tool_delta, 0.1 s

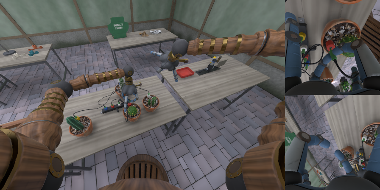R 168 448 650, -7 80 60, -74 36 -56, 25, tips 0 -22 163, 146 0 157, 0 22 163, -146 0 157. L -112 702 496, -3 96 -28, 97 -4 -23, 8, tips 0 13 162, 125 0 173, 0 -14 162, -116 0 177. Base. Camera 886, 0 77 63, 100 0 0

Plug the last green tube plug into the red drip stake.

R500500500500500500501t500500500i501500500m500501500r500500500 L493497506499486487492t500483486i503500497m499525478r501500501 B500500500
